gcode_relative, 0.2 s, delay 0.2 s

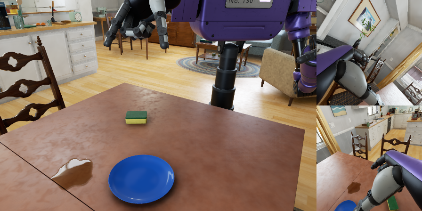R 519 -611 1148, 58 -31 -76, -51 -86 -3, 121, tips 26 -19 216, 27 182 217, 11 76 135, -17 70 118, -38 67 110. L 663 29 1088, 44 -88 -18, -90 -42 -13, 168, tips 26 18 216, 37 -182 218, 7 -183 219, -22 -184 213, -49 -181 180. Camera 1244 -672 1276, -88 17 -44, 19 98 0

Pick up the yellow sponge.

T1 G91 G1 X-3.7 Y2.0 Z-4.2 A-0.2 B0.0 C-1.0 S107.1
T1 M100 (thumb) 0.3 10.6 0.9
T1 M100 (index) -0.6 -19.5 1.9
